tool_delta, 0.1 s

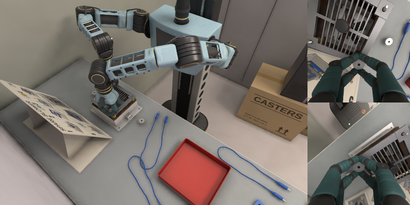R -221 694 687, 0 100 0, 27 0 -96, 0, tips 19 -5 131, 19 6 132, -19 5 131, -19 -6 131. L -203 695 515, 0 100 0, 96 0 -27, 0, tips 19 6 131, 19 -5 131, -19 -6 131, -19 2 130. Base. Camera 806, -3 78 62, 100 3 0

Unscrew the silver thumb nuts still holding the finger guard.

R500500500500500499500t500505498i500489495m500490496r500510496 L500500500500500501501t500490496i500513493m500512494r500490494 B500500500
